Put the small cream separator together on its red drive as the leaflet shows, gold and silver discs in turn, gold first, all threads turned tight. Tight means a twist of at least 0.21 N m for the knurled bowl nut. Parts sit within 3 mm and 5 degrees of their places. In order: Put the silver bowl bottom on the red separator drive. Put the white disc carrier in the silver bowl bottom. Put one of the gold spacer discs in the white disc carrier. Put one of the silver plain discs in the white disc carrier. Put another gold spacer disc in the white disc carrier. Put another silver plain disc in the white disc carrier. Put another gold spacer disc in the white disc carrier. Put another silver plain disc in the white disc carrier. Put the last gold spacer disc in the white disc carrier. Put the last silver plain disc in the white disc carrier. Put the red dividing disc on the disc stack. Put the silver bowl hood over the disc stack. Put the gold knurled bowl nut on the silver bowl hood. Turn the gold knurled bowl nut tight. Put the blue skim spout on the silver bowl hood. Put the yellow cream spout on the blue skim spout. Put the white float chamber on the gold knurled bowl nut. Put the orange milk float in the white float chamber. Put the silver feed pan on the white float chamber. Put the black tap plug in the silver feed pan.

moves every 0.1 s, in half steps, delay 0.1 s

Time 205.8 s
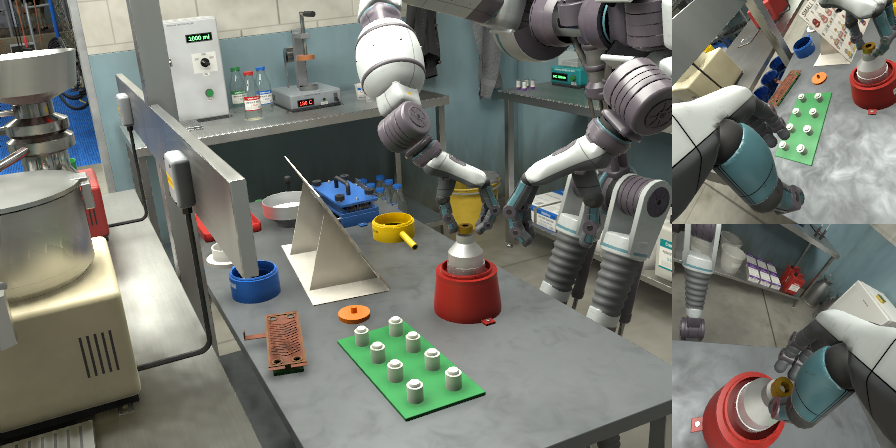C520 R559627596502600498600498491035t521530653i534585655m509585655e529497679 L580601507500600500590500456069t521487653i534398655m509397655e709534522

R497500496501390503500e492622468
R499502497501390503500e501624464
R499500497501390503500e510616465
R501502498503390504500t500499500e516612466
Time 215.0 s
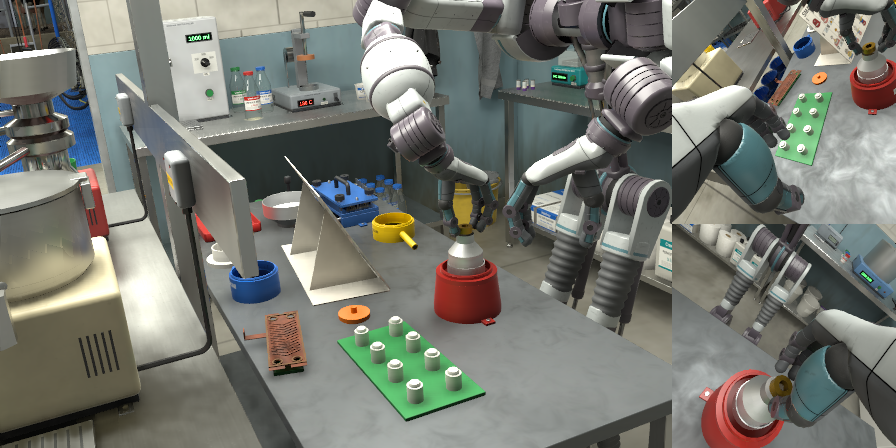C520 R559627596503600498585499552035t522530654i533586655m509586655e527513673 L580601507500600500590500456069t521487653i534398655m509397655e709534522

R502500496501390503500e511608472
R500500496501396503500e512600477
R501502498503432504500e509568487
R501500498502472505500
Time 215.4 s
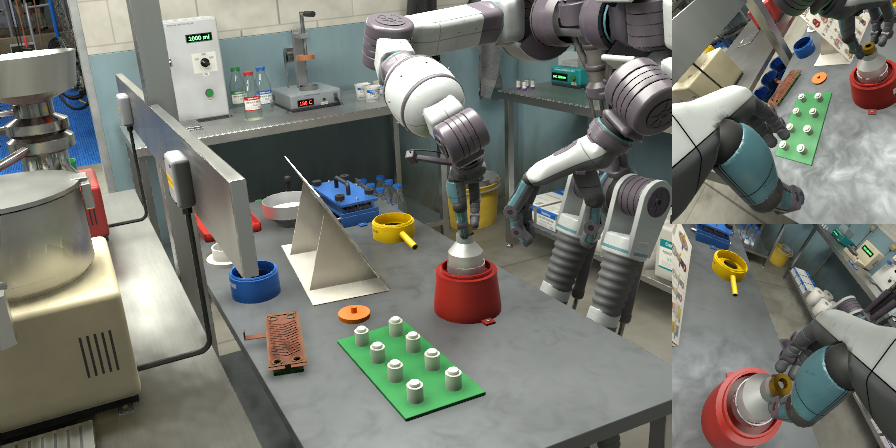C520 R559627596504600500526499597035t522531653i533586655m509586655e528536669 L580602507500600500590500456069t521487653i534398655m509397655e709534522

hold
hold
hold
hold
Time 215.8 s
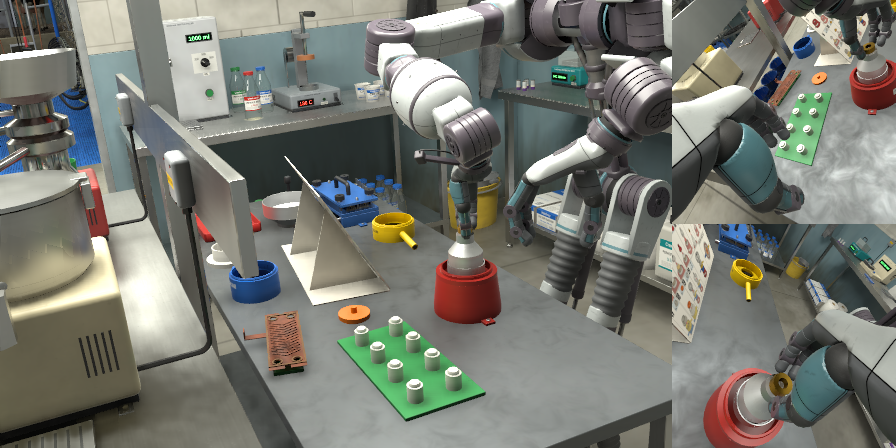C520 R559627596501600501521499598035t522531653i533586655m509586655e529539668 L580601507500600500590500456069t521487653i534398655m509397655e709534522

R498500499
hold
hold
hold
Rt500504500i500497500m500497500e497514505
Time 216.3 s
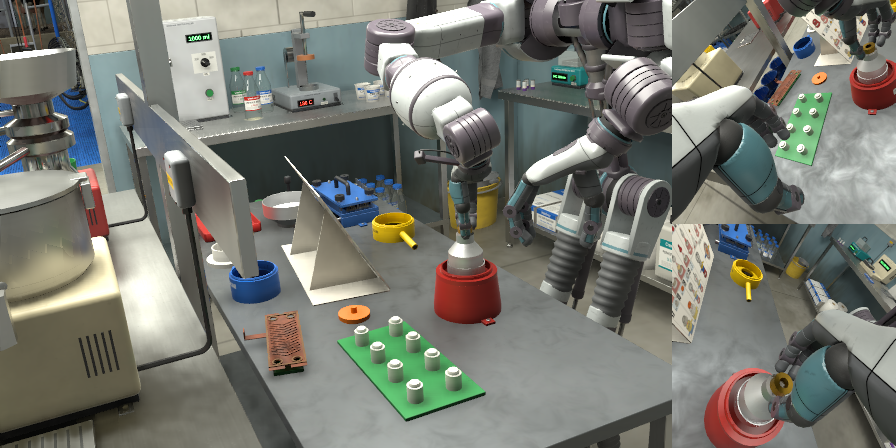C520 R559627596501600501521499598035t522531653i533586655m509586655e529539667 L580601507500600500590500456069t521487653i534398655m509397655e709534522

R501502498498502499500t500506500i500495500m500495500
Ri500495500m500495500e498526508
R500500500500502500500t500505500i500495500m500495500
Rt500505500i501500500m500495500
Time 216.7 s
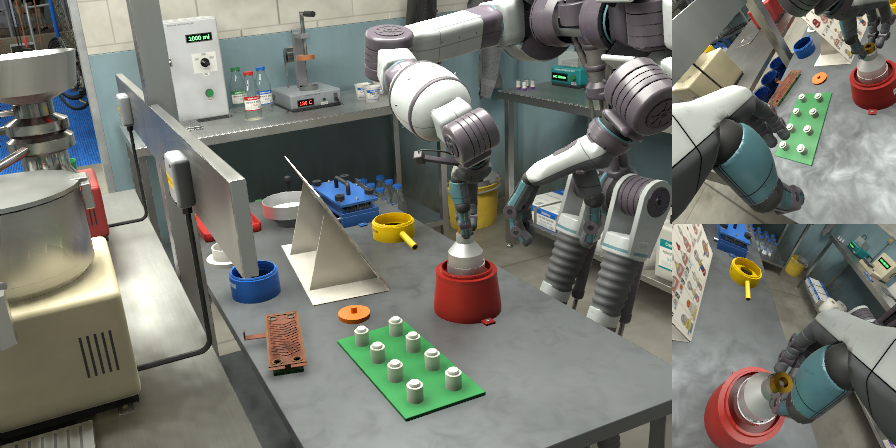C520 R559627595502600500522500598025t522536654i533582655m509581655e529542669 L580601507500600500590500456069t521487653i534398655m509397655e709534522

R500500500500502500500t499500500m500495500
R500500500500502500500t500503499i500496499m500499499e499492497
Rt500507498i499493499m500499499
R500500500500502500500i499494499
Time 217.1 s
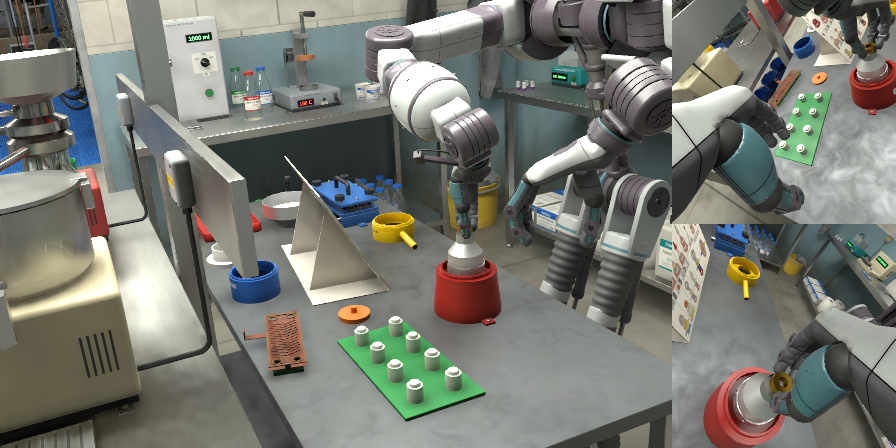C520 R559627596501600500523499597023t522537654i534581655m509577655e529542669 L580601507500600500590500456069t521487653i534398655m509397655e709534522

R500500500500510500500t501508498m500498499
R500500500500546500500
R500500500500584500500
R497500501501606498500t502508498i499494498
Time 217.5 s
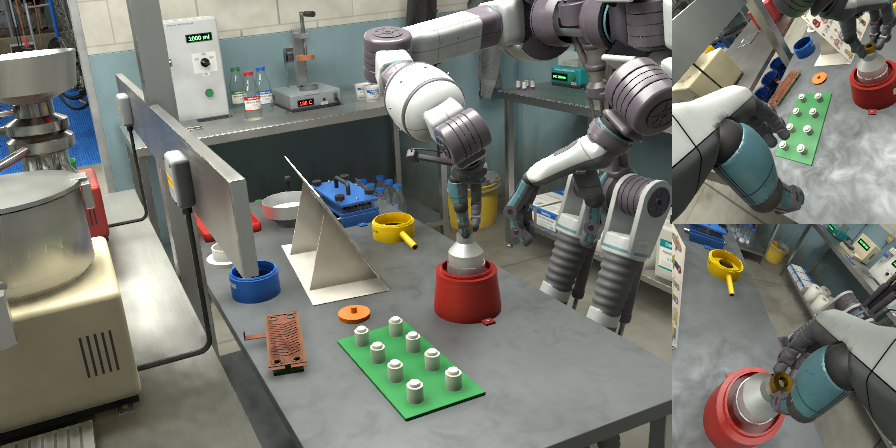C520 R559627595501600500544499590021t521538653i534581655m509577654e528543670 L580601507500600500590500456069t521487653i534398655m509397655e709534522

R497500501499610497500t502509498i499493498m500498499
R499500502499612497500t502510497
R501500503499612497500e457508604
R502498501499610497500t503510497
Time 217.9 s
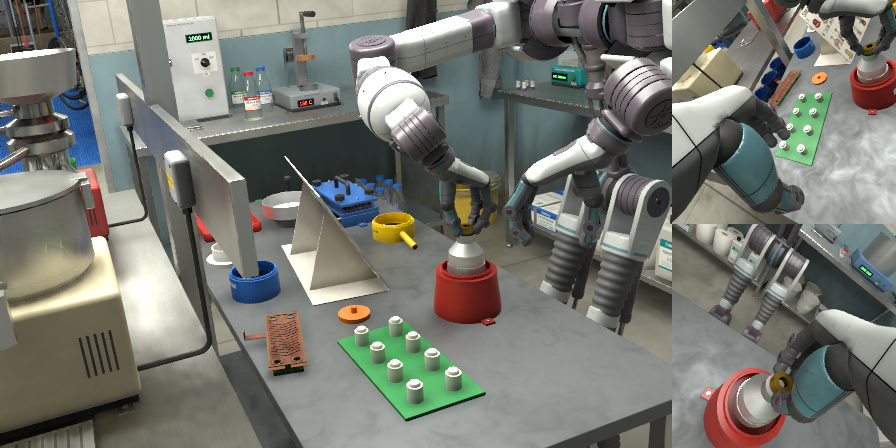C520 R559628595501600500595499532020t520538653i534580655m509577654e520549686 L580601507500600500590500456069t521487653i534398655m509397655e709534522

R502498501499610497500
R502498501499606497500
R502498501496598498500
R504498502496584498500
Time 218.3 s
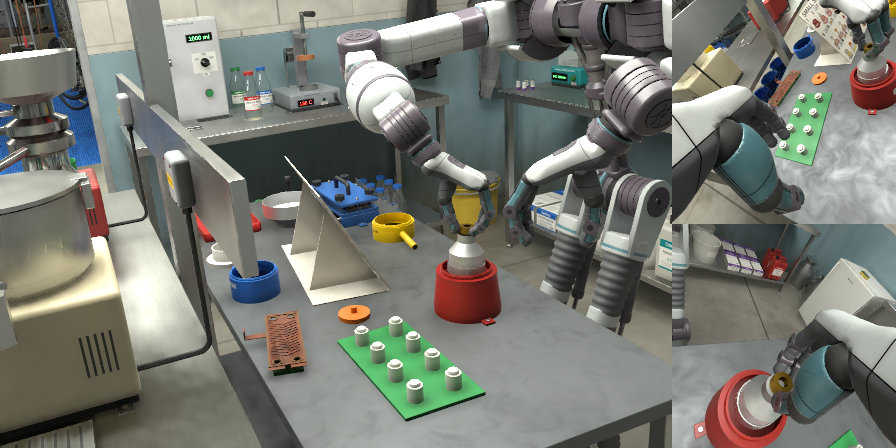C520 R558628595500600501590500457021t521538653i534580655m509576653e513546706 L580601507500600500590500456069t521487653i534398655m509397655e709534522

R504498500496568498500
R504500500498558499500
R503500499498554499500t504511498
R511500497498542499500e509396475
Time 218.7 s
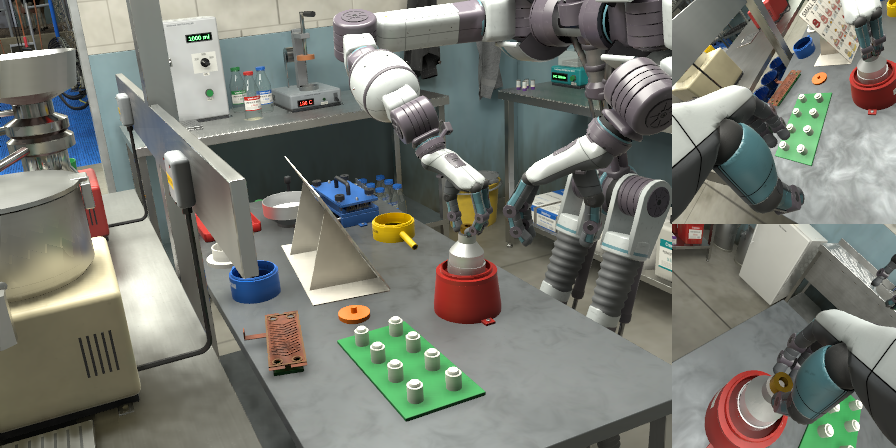C520 R559628595500600500559500419021t520537653i534580655m509576653e511534715 L580601507500600500590500456069t521487653i534398655m509397655e709534522

R513500498498528499500e526358439
R509500500501518498500e548334412
R506502501501516498500e566340399
R499502502500516500500
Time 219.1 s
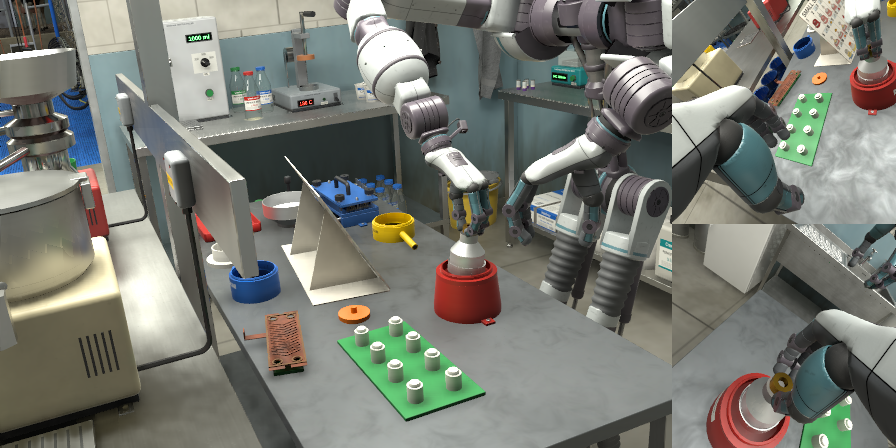C520 R560627595501600500542499409021t520537653i534580655m509577653e516507705 L580601507500600500590500456069t521487653i534398655m509397655e709534522

R496502503500518500500t505511497
R495502502500518500500
R496502503501516503500e565434431
R497502501501516503500
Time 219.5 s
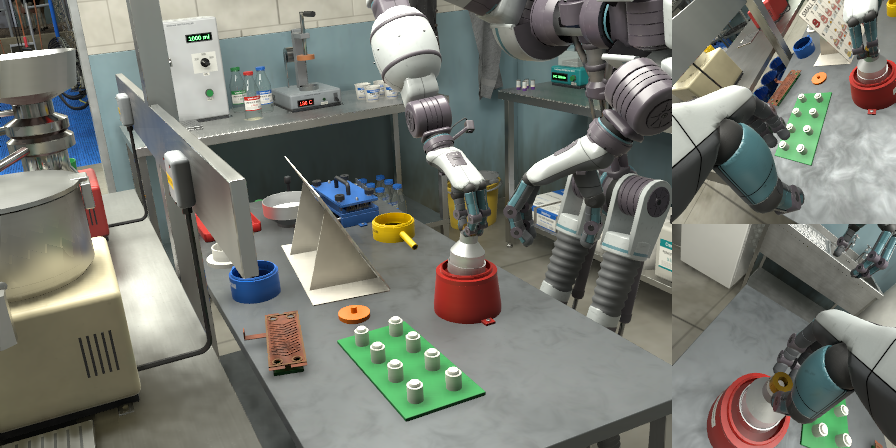C520 R559627595502600499530498405021t521538653i534580655m509577653e530484687 L580601507500600500590500456069t521487653i534398655m509397655e709534522

R498502499502518501500t505511498i498492498m500498500e537472461
R500502500502516501500e516488484
R499502502500516500500e509492491
R499502502500516500500e509492491
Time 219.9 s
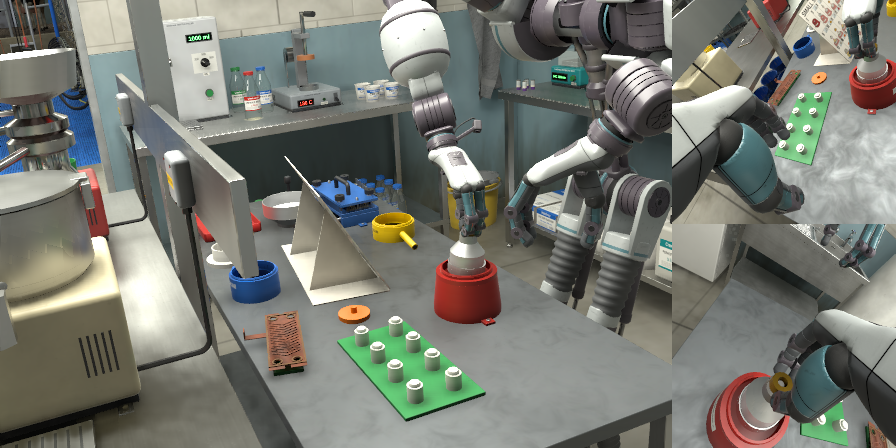C520 R559627595501600499519499402021t522537653i534580655m509577653e537478680 L580602507500600500590500456069t521487653i534398655m509397655e709534522

R499502502502520501500e509494491
R502502501502530501500e519488481
R502502501502540501500e530484471
R502504501502546501500e536482463
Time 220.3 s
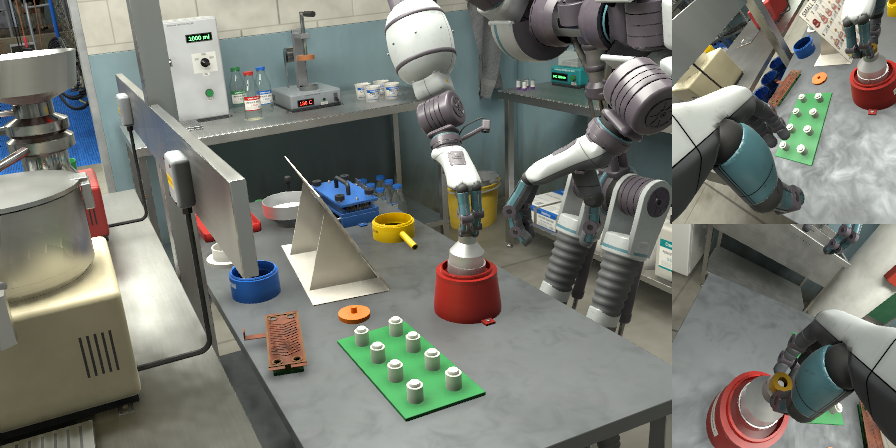C520 R559627595501600499501499400021t522537653i533580655m509577654e539476678 L580601507500600500590500456069t521487653i534398655m509397655e709534522

R502504501502548501500
R500504500502556501500e539488457
R500504500502570501500e522502469
R500502500502580501500e506518476
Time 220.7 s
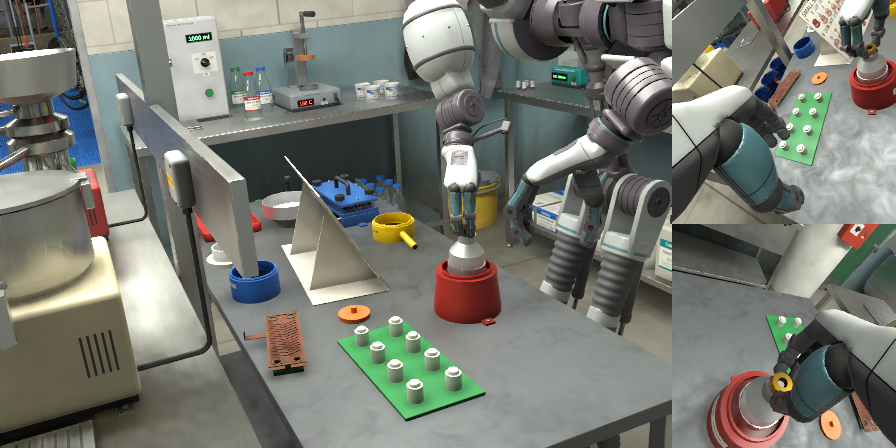C520 R559627595501600499463499407021t522537654i533580655m509577653e546473671 L580601507500600500590500456069t521487653i534398655m509397655e709534522

R500502500502588501500e480546487
R501502498502598501500e447584501
R502502501502602501500e426622510
R502502501502598501500e426648510
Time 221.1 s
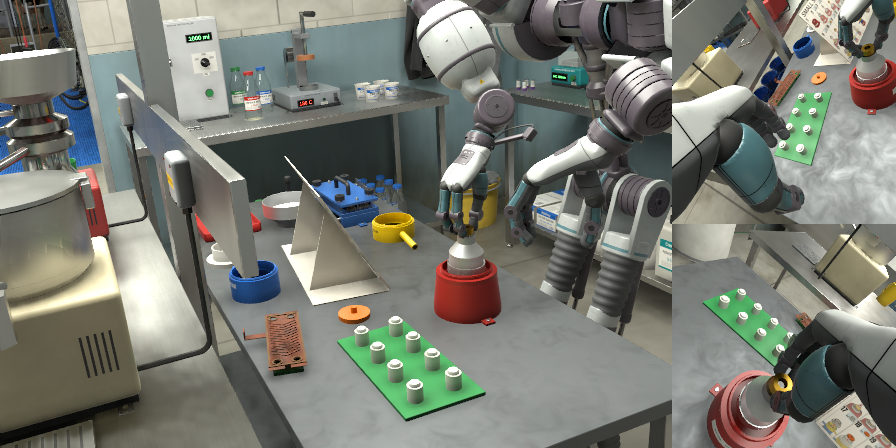C520 R559627595500600500414500449022t522537654i533580655m509577654e541482669 L581601507500600500590500456069t521487653i534398655m509397655e709534522

R501502498502594501500e436664509
R501502498502592501500i499493498m500500501e451674506
R501502498502586501500e468672505
R501502498500558500500e485618503
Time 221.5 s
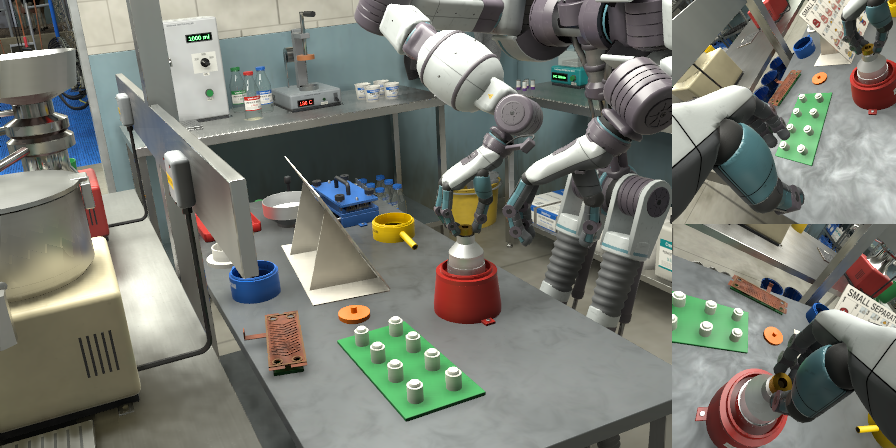C520 R559627596500600501401500514022t522537654i533580655m509577654e528514672 L580601507500600500590500456069t521487653i534398655m509397655e709534522

R499502497500524500500
Rm499496499
hold
Rt504510497i499495498m499497499
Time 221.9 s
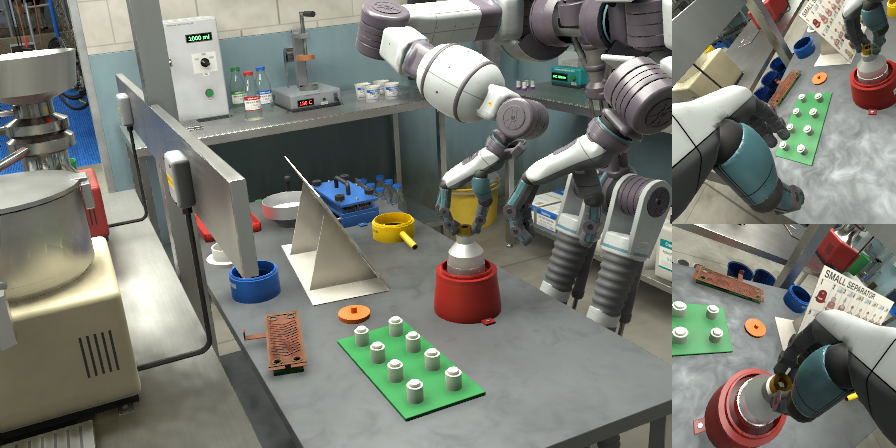C520 R559627596500600501405500531022t522537654i533580655m509579655e526529672 L580601507500600500590500456069t521487653i534398655m509397655e709534522

Rt501503499i500498499m500501500e497514505
Rt500499500i500499500m501502501e494524511
R499502497498498499500t500499500i500500501m501503501e493528512
R498502499498494499500t500499500i499500500m501503501e492522511
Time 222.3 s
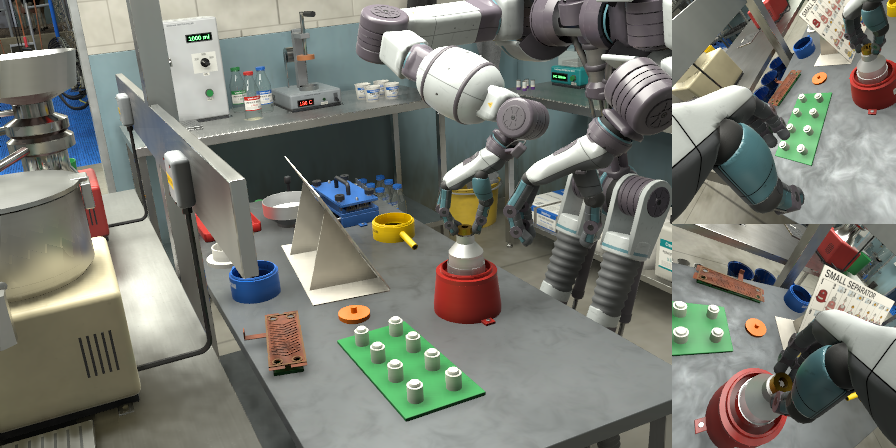C520 R559627596500600501405500531023t521536654i534581655m509577654e526531673 L580601507500600500590500456069t521487653i534398655m509397655e709534522

R500502500500458500500t500499500i500501500m500504501
R501502498500418500500t500497500i500502499m500506501
R499500497498394499500t500494500i500506499m500511501e470442568
R499502502498390499500t500495500i500504500m500509501e467440582
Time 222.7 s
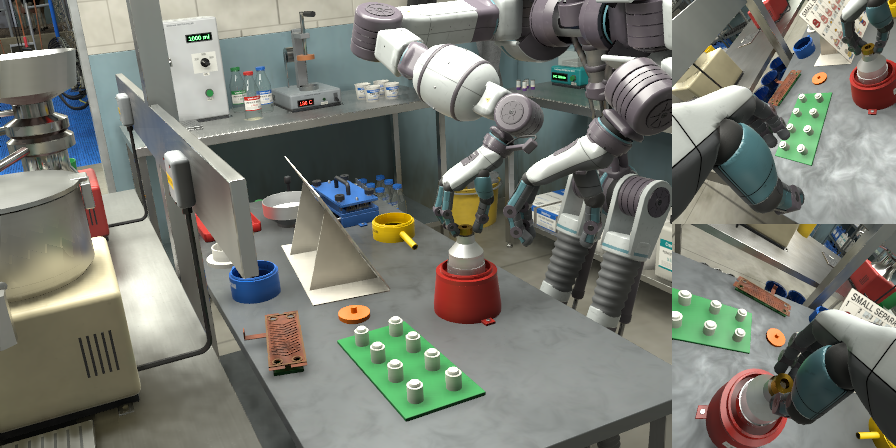C520 R559628595500600502400500493029t521534654i533583655m509582655e523530678 L580601507500600500590500456069t521487653i534398655m509397655e709534522

R498498504496388498500t500498500i500501500m500504500e468444592
R501500503496388498500m500499500e470452597
R501498503496390498500m500497500
R501498503499394497500e488448573
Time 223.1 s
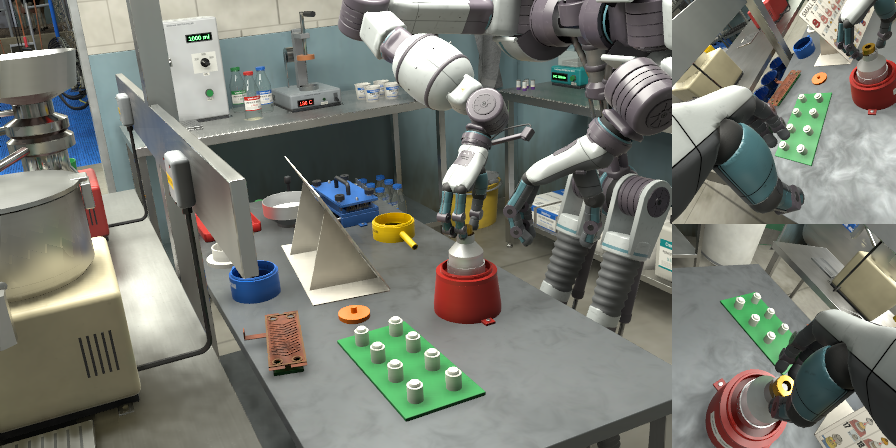C520 R559628595499600501436500423036t521530654i533586655m509587655e517518695 L580601507500600500590500456069t521487653i534398655m509397655e709534522

R499500502499406497500e499438543
R498498499497418496500e512428511
R501502498497426496500e530412473
R501500498499426497500
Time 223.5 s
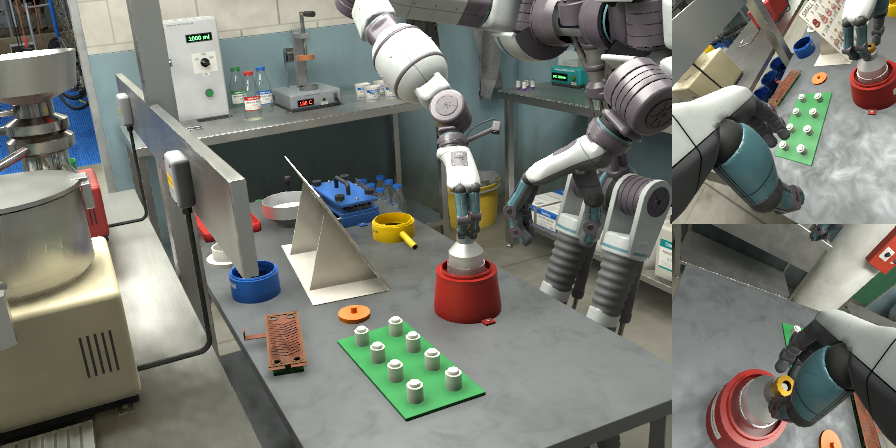C520 R559628596499600500497500400035t521530654i533585655m509585655e517506703 L580601507500600500590500456069t521487653i534398655m509397655e709534522

R498496499499422497500
R496498498499418497500e583410393
R496498498501412498500e562456411
R496500503503404499500e529504438
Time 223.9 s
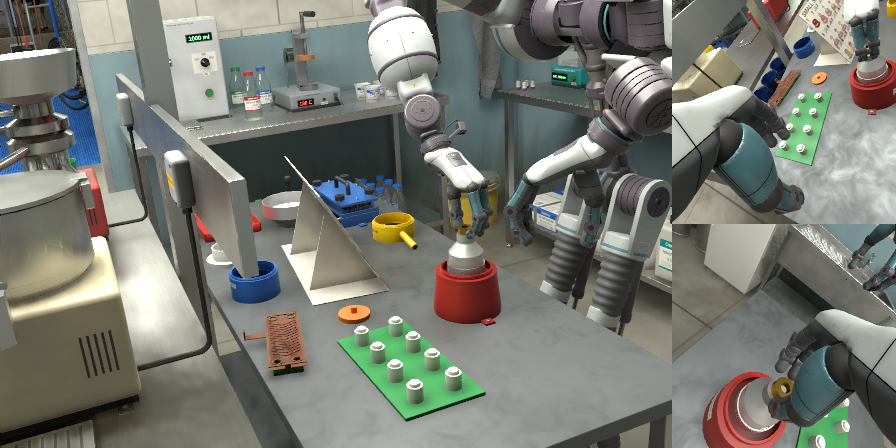C520 R559627595500600497552498414035t521530654i533585655m509585655e530485687 L580601507500600500590500456069t521487653i534398655m509397655e709534522

R495502504503400499500t500501499e499542465
R496500503503396499500e479572480
R496500500502394501500e472594485
R497502501502392501500e471612482
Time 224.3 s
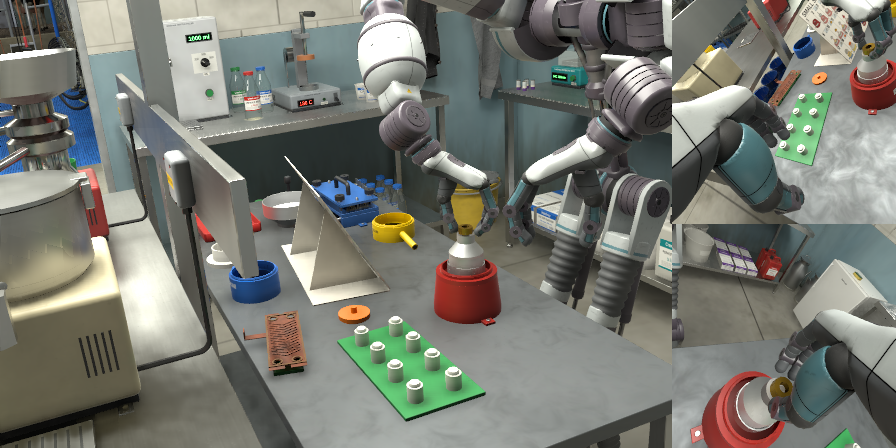C520 R559627596502600498596498471035t522530653i533585655m509585655e531492678 L580601507500600500590500456069t521487653i534398655m509397655e709534522

R498502499502390501500t499501500e479620475
R498504499502390501500e489624469
R499500497501390503500e501618464
R499500497501390503500e510614465
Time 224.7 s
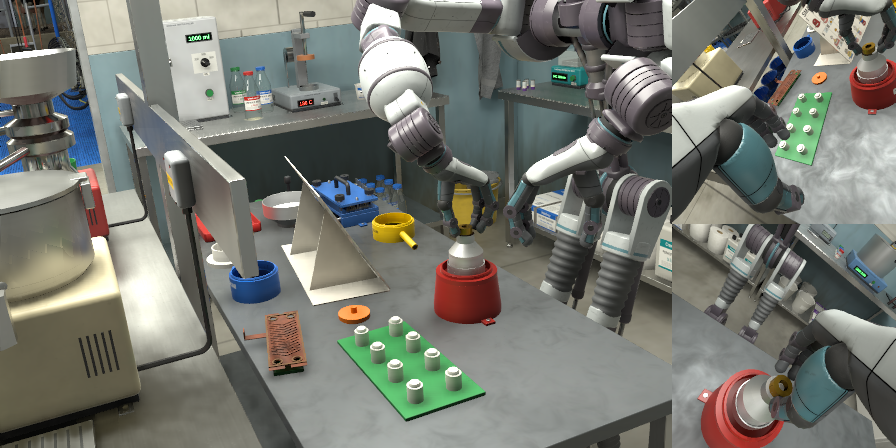C520 R559627596503600498587498548034t521531653i533585655m509585655e526516675 L580601507500600500590500456069t521487653i534398655m509397655e709534522

R501502498501390503500e515610467
R501502498500390504500e517606473
R501500498502422505500e514574483
R501500498503466504500
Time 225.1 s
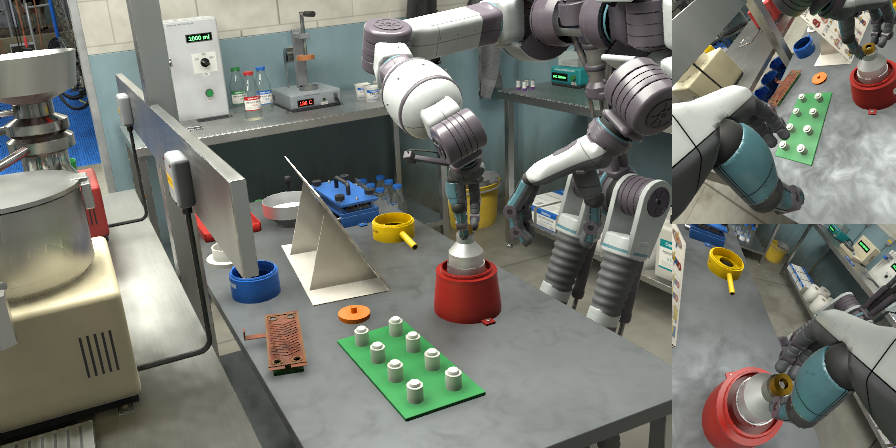C520 R559628596503600499528500596034t521531653i533585655m509585655e528538670 L580601507500600500590500456069t521487653i534398655m509397655e709534522

R498498499501492503500
R500502500
hold
Re503492495
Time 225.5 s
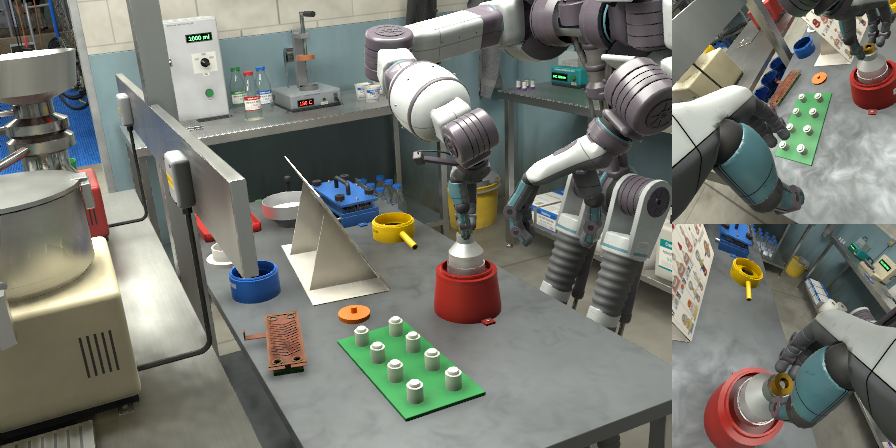C520 R559628596502600500521499598034t521531653i533585655m509585655e529542669 L580601507500600500590500456069t521487653i534398655m509397655e709534522

Re503474490
Re505460487
Ri500499500m500498500e507460488
Rt500504500i500496500m500495500
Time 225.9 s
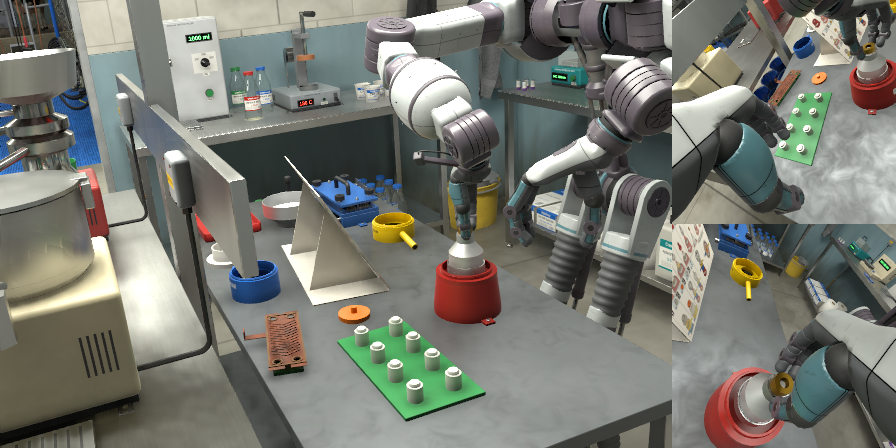C520 R559628596502600500521499598034t521531653i533585655m509585655e529538667 L580601507500600500590500456069t521487653i534398655m509397655e709534522

R502500501i500495500m500494500e500504500
R502504501500502500500t500504500i500495500m500494500e497510501
Rt500503500i501500500m500494500e499494497
R498498499500502500500t500503501i500501500m500494500
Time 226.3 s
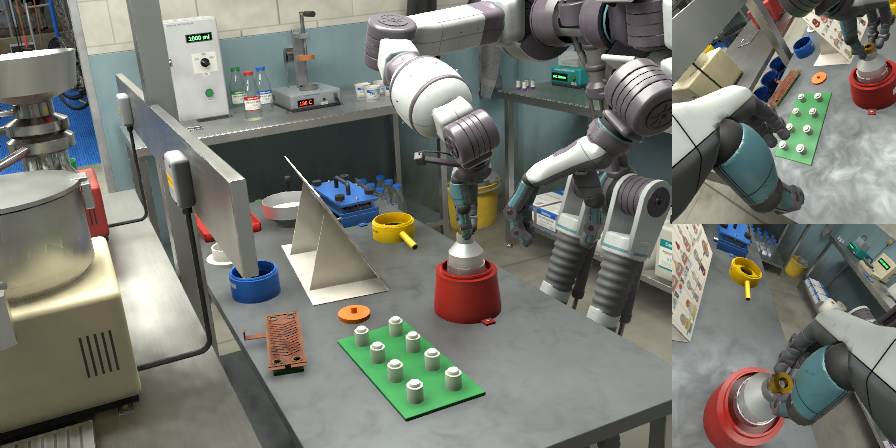C520 R559628596501600500522499598025t521535653i533581655m509579655e530536667 L580601507500600500590500456069t521487653i534398655m509397655e709534522

Rt501500500i500499500m500499499
R500500500500502500500t501503499i500496499m500497498
R500500500500502500500t501507498i500494499m500496497
R500500500500502500500t500506498i500496499
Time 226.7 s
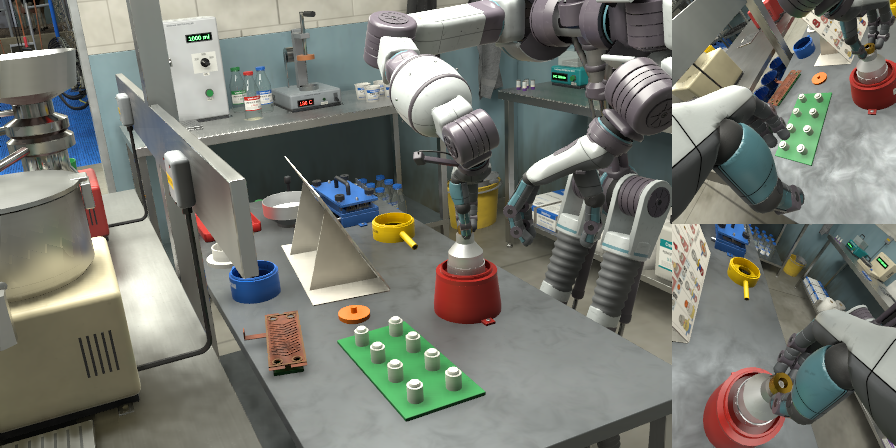C520 R559628596502600500523499597023t521535653i534580655m509577655e530535666 L580601507500600500590500456069t521487653i534398655m509397655e709534522

R498500499500506500500t500506498i499497499
R498500499500538500500
R500500500500578500500t501507499
R500500500500604500500i499496500m499495499e465520561
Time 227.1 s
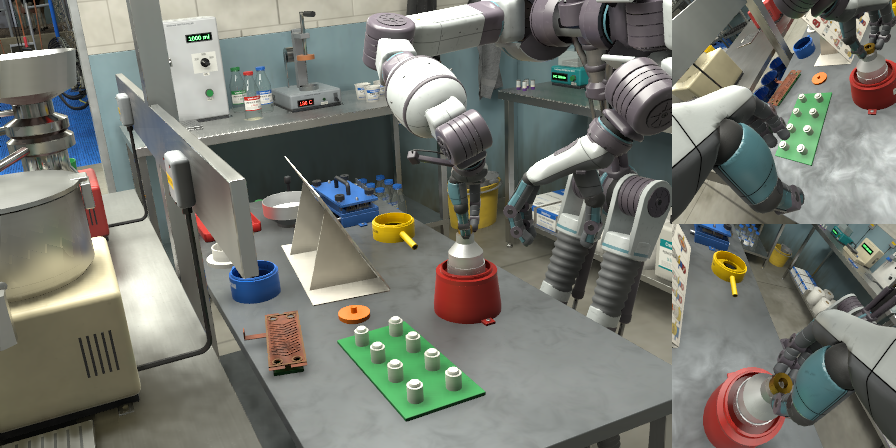C520 R559628596501600500541499591023t520536653i534579654m509578654e529536668 L580601507500600500590500456069t521487653i534398655m509397655e709534522

R497498501501610498500t503508498i499496499
R499498502499610497500t503509498i499495499
R501500503499612497500t503510498i499494499m500495499
R502498501498612499500m500495498
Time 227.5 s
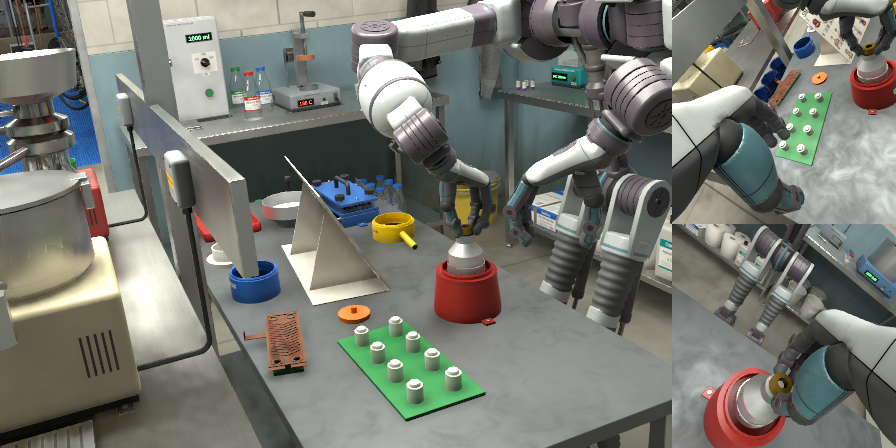C520 R559628595501600500593499536022t520536653i533579654m509577655e521539682 L580601507500600500590500456069t521487653i534398655m509397655e709534522

R502498501499610497500e462480607
R501498503497608496500
R501500503496604498500
R504500502496590498500
